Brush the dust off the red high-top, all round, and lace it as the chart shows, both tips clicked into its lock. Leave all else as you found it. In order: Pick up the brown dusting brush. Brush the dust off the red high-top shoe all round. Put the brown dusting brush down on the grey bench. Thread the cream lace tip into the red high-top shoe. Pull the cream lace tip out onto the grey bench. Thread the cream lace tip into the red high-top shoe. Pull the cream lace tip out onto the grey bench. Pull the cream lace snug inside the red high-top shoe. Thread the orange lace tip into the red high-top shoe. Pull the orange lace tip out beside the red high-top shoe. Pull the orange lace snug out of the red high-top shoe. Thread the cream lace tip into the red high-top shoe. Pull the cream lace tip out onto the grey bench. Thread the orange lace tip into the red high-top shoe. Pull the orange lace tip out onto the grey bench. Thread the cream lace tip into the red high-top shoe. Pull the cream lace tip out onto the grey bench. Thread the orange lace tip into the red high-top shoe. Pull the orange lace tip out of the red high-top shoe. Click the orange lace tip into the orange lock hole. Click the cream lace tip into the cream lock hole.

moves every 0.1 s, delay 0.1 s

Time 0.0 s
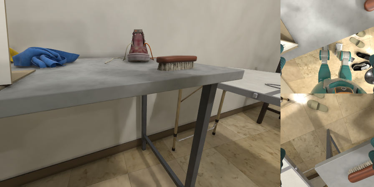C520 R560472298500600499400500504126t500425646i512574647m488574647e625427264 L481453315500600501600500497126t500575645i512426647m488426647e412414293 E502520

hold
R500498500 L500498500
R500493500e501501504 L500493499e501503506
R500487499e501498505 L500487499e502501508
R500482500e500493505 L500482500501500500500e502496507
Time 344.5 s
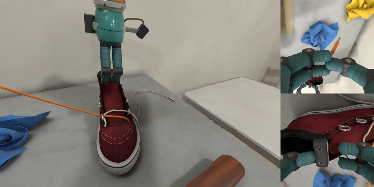C530 R481528324483598508531513406031t500475630i512523631m488523630e564467302 L385477277510594533445477580000t500506630i512498630m488497631e371438185 E488530

R521485507 L516486503495490499500
R532489512t500500499 L532479507493483498500
R539495516500501500500t500499500 L545475510491478498500
R541498517499504501500 L550473511489476499500
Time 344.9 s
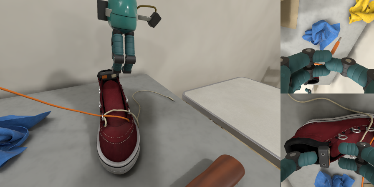C530 R489523327483598509531514406028t500477629i512523631m488523630e571465302 L392471278507596528433484572000t500506630i512498630m488497631e371436192 E488530

R539502517498510500500t500499500 L551472511489474500500
R535511519495524499500 L550473511490473500500e518475552
R530520521492538499500e510505498 L549478509491472500500
R527526521492547499500e505508499 L545492507492465501500
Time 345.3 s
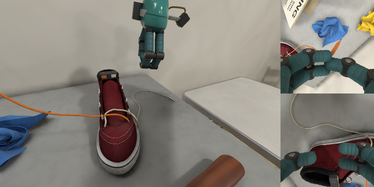C530 R506524335485598508513510401030t500476629i512523631m488523630e583465300 L414460282500599514411494545000t500506630i512498630m488497631e376428215 E488530

R527528522492551499500e501511499 L541508505492457501500
R526528522493552498500e498512499 L537523502492451501500
R526527522494551497500e496512500 L535532500492447503500
R526529521495551497500e494514501 L534536499493446505500
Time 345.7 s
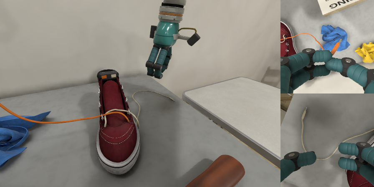C530 R517536344491600505443499418030t500476629i512523631m488523630e584470299 L432462284495600500401495487000t500506630i512498630m488497631e386421230 E488530

R524526520496549497500e493513501 L533536499494446507500
R519520516498539497500e493509501 L530538496495446508500
R513515510499526498500 L525543492496447509500
R506506505500513499500 L519547487498448509500
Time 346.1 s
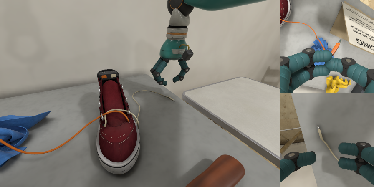C530 R528547352499600501404499472030t500476629i512523631m488523630e581475300 L446477283491598484441482421000t500506630i512498630m488497631e395419242 E488530

L515552484500449509500e507505511
R499500500 L512554483500450510500m500507496e507505511
R500500500500500500500 L512552483499453510500e508507513
L511551486499457509500t500493495e508511516
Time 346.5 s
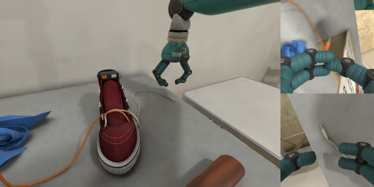C530 R529548354500600501401500484030t500476629i512523631m488523630e581476300 L453499277493597476514477404000t500505629i512501629m488497631e400421248 E488530

L510548489501463507500e508511515
L508548491502468506500e508513515
L508545493502472505500e509514515
L508544494502474504500
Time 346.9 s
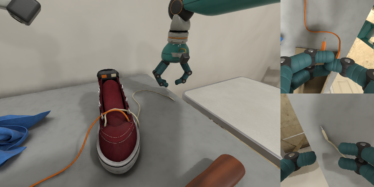C530 R529548353500600501401500484030t500476629i512523631m488523630e581476300 L458521271497596473565481426000t500505629i512501629m488498631e404426255 E488530

R500503499 L507545495502475504500
L505541497504478503500
L503539499506482501500
L502536501508487500500e510511510
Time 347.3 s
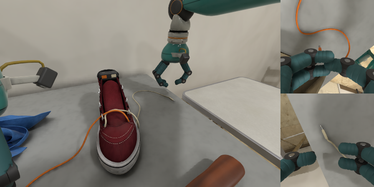C530 R529549353500600501401500484030t500476629i512523631m488523630e581476300 L461540270501597475588488454000t500505629i512501629m488498631e408434262 E488530

L501533503509491500500e512510511
L502527507511495501500e510511509
L502522509512497503500e506515508
L503513509511498503500e504513506
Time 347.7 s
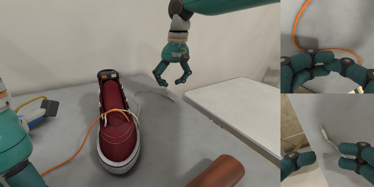C530 R529549353500600501401500484030t500476629i512523631m488523630e581476300 L461554271503599488594493466000t500504629i512501629m488498631e413439267 E488530

L503509506507499502500e501511504
L501504504504500501500
L500500503
hold
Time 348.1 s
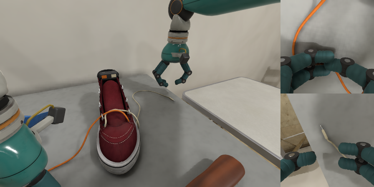C530 R529548354500600501401500484030t500476629i512523631m488523630e581476300 L462558274500600500594500467000t500504629i512501629m488498631e414444268 E488530

hold
hold
hold
hold
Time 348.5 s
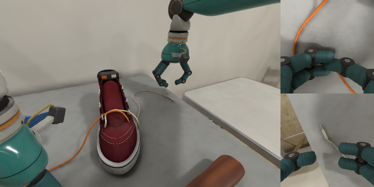C530 R529549353500600501401500484030t500476629i512523631m488523630e580476300 L462559275500600500594500467000t500504629i512501629m488498631e414444268 E488530

hold
hold
L501497501500503500500
L502493502500507500500e495499498
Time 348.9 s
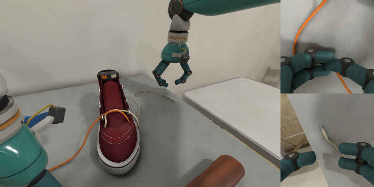C530 R529549354500600501401500484030t500476629i512523631m488523630e580476300 L462559275500600500594500467000t500504629i512501629m488498631e414444268 E488530

L504488505500513500500e492499496
L505485507499519499500
L507484509497522498500
L509487509495523497500
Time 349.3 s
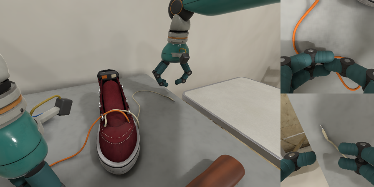C530 R529548354500600501401500484030t500476629i512523631m488523630e581476300 L464554276500600499587499451000t500504629i512501629m488498631e412443267 E488530

L509490509495519497500
L506494506496513498500
L503498503498507499500
hold
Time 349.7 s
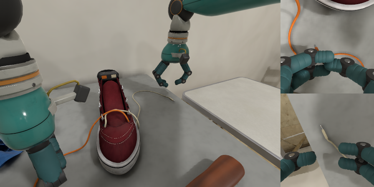C530 R529549353500600501401500484030t500476629i512523631m488523630e580476300 L467550280503600492570492429000t500504629i512501629m488498631e412442267 E488530

hold
hold
hold
hold
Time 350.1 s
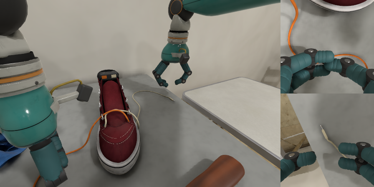C530 R529549354500600501401500484030t500476629i512523631m488523630e580476300 L468549280503600492569492428000t500504629i512501629m488498631e412442267 E488530

hold
hold
hold
hold
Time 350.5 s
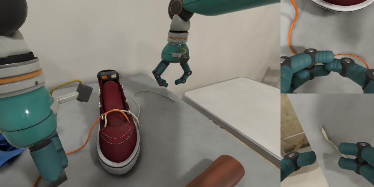C530 R529549354500600501401500484030t500476629i512523631m488523630e580476300 L468549280503600492569492428000t500504629i512501629m488498631e412442267 E488530

hold
hold
L495490503503498501500t500495496i500501499m500505497
L490479507507496503500t500501498i500495500m500498498
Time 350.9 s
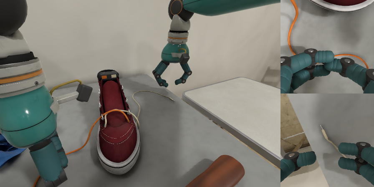C530 R529549354500600501401500484030t500476629i512523631m488523630e580476300 L467549280503600492569492428000t500504629i512501629m488498631e412442267 E488530

L484466511512493505500t500509500i500487502m500490500e494466484
L480459514515491505500t500511501i500486502m500488500e492461478
L482462513513492504500t500512502m500488501e491467478
L487473509509495503500t500505501m500494501
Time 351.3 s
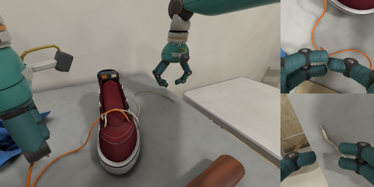C530 R529549353500600501401500484030t500476629i512523631m488523630e581476300 L461536285498600508575507435003t500511629i512491630m488491630e409429261 E488530

L493487505505497502500
L498496502i500499500
Li500499500
L500500500
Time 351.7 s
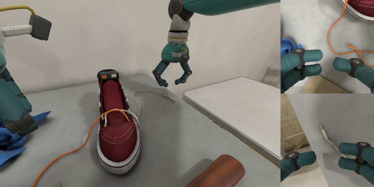C530 R529548353500600501401500484030t500476629i512523631m488523630e581476300 L457529287494598517578515440014t500516630i512486631m488485631e407424256 E488530

hold
hold
R500511501t500504500i500495499m500496500
R499521501499500500500t500505500i500494499m500495500
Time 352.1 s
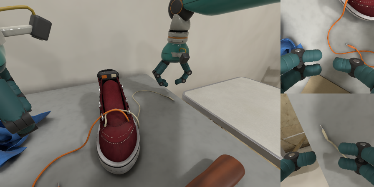C530 R529548354500600501401500484030t500476629i512523631m488523630e581476300 L457529287494598516578515440014t500516630i512485631m488485631e407424256 E488530

R499526500
R500523501t500503500i500495500m500495500
R500515500t500502500
R500505500t500503500
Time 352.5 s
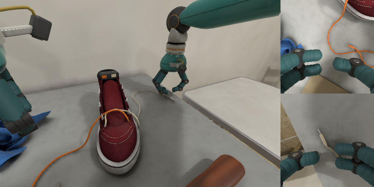C530 R529556354499600500401500484020t500481629i512518630m488518630e578481300 L457529287494598516578515440014t500516630i512485631m488485631e407424256 E488530

Rt500500499i500499499
Rt500504497i500496498m500496498
R500501500t500501500i500499500m500499500
R501503500t500503499i500497499m500497499
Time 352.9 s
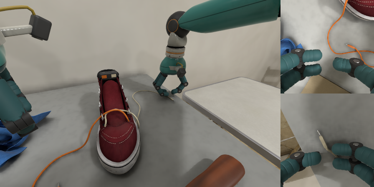C530 R529559354500600500401500484013t500484628i512513629m488514629e577482299 L457529287494598516578515440014t500516630i512485631m488485631e407424256 E488530

R501506500499500499500t500499502i500502501m500502501
R501507500499501499500
R501507500t500499501m500502501
R502505500
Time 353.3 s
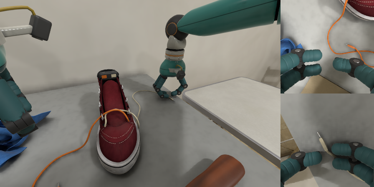C530 R529561354500600499401500485013t500484629i512514630m488515630e576483299 L457529287494598516578515440014t500516630i512485631m488485631e407424256 E488530

R501502500
hold
hold
R500501500
R500504500
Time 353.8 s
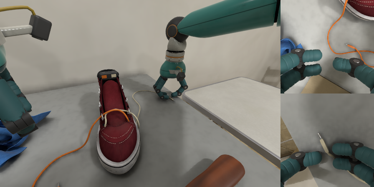C530 R530562354500600499401500485014t500484629i512515630m488515630e576484299 L457529287494598516578515440014t500516630i512485631m488485631e407424256 E488530

R500506500
R500500500
R501499500m500501502
hold
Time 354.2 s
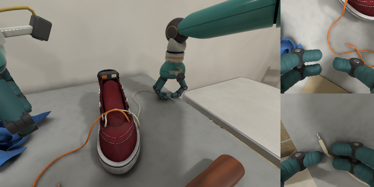C530 R529563354500600500401500485014t500484629i512515630m488514630e576484299 L457529287494598516578515440014t500516630i512485631m488485631e407424256 E488530

hold
hold
hold
R501499499m500501501
hold
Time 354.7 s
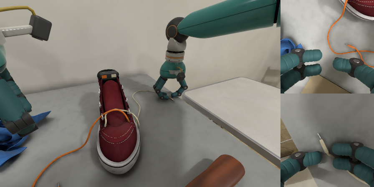C530 R530563354500600500401500485014t500484629i512515630m488515630e576484299 L457529287494598516578515440014t500516630i512485631m488485631e407424256 E488530

Rm500501501
R500500499m500501501
R500501499
hold
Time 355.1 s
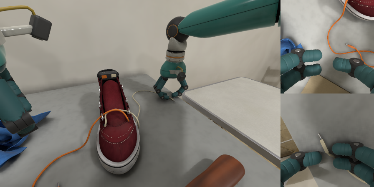C530 R530562353500600500401500485014t500484629i512515630m488515631e577484299 L457529287494598516578515440014t500516630i512485631m488485631e407424256 E488530

hold
Rt500504500i500496500m500495500
Rt500505500i500495500
Rm500494499
Rt500504500i500495500m500495500
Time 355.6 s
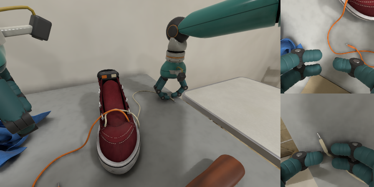C530 R530562353500600500401500485009t500487629i512512630m488512631e577484299 L457529287494598516578515440014t500516630i512485631m488485631e407424256 E488530

R500501500t500503500i500495500m500495500
Rt500503500i500495500m500495500
Rt500504500i500495500m500495500
R501501500t500504500i500495500m500495500
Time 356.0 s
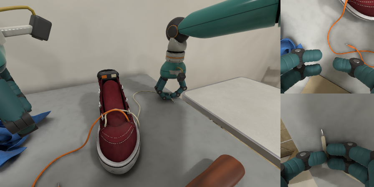C530 R530563353500600500401500485000t500491629i512507630m488507630e577484299 L457529287494598516578515440014t500516630i512485631m488485631e407424256 E488530

Rt500504500i500501500m500495500
Rt500505500i500501500
Rt500505499
Rt500501499i500499499m500499500
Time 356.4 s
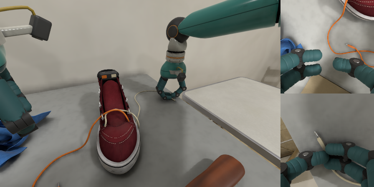C530 R530563353500600500401500485000t500494630i512506631m488502630e577484299 L457529287494598516578515440014t500516630i512485631m488485631e407424256 E488530

Rt500502498i500496499m500498499
R499501499t500503497i500495498m500497498
R500501496
R501500492t500504497
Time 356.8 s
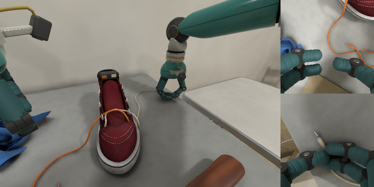C530 R530563353500600500401500485000t500495630i512506631m488501630e577484299 L457529287494598516578515440014t500516630i512485631m488485631e407424256 E488530

R501500487i500495498m500497499
R501500482
R502501480t500504497
R502501480
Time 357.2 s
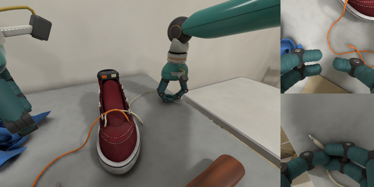C530 R530562348501600500401500485000t500495629i512505631m488500630e582483298 L457529287494598516578515440014t500516630i512485631m488485631e407424256 E488530

R501501483500500500500
R501502488
R500502494
hold
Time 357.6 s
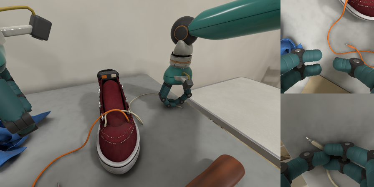C530 R531563341500600500401500485000t500495629i512504631m488500630e587483297 L457529287494598516578515440014t500516630i512485631m488485631e407424256 E488530

hold
Rt500503498i500498498m500499499
Rt500497499i500503499m500505500
Rt500491501i500509500m500512501
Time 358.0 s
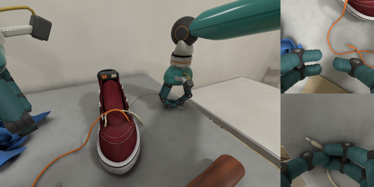C530 R531563341500600500401500485000t500495629i512504631m488500630e588483297 L457529287494598516578515440014t500516630i512485631m488485631e407424256 E488530

Rt500489501i500510501m500514501
R500500500t500490502i500508501m500513502
Rt500495500i500504500m500511501
Rt500499500
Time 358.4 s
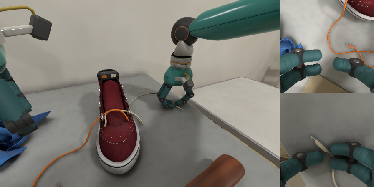C530 R531563340500600500401500485011t500485630i512513631m488512630e588483297 L457529287494598516578515440014t500516630i512485631m488485631e407424256 E488530

Rm500506501
hold
Rm500502502
hold
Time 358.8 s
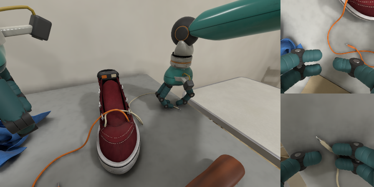C530 R531563340500600500401500485016t500484630i512515631m488518630e588483297 L457529287494598516578515440014t500516630i512485631m488485631e407424256 E488530

Rm500500502
Rm500500502
R500499500m500500502
R500496501m500499502
R500493502m500499501
R499492502m500498500
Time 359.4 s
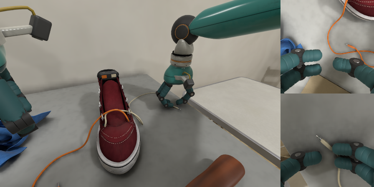C530 R531562341500600500401500485015t500484630i512515631m488517632e588483297 L457529287494598516578515440014t500516630i512485631m488485631e407424256 E488530

R499494501m500498499
R499497501
Rm500499499
hold
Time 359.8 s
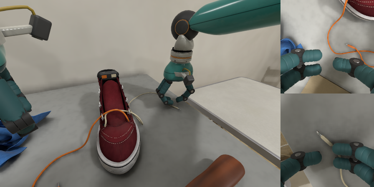C530 R531559341500600500401500485014t500484630i512515631m488515631e588482297 L457529287494598516578515440014t500516630i512485631m488485631e407424256 E488530

hold
R499503498500489501500
R497505496500478501500
R496507496501474500500
R496506496501476500500e498499501
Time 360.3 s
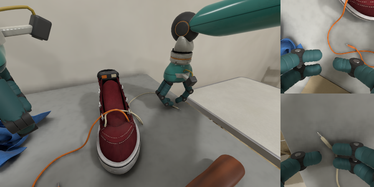C530 R530560340500600500405500470014t500484630i512515631m488515631e588482297 L457529287494598516578515440014t500516630i512485631m488485631e407424256 E488530

R498504497500485500500
R500501499500494500500
hold
hold
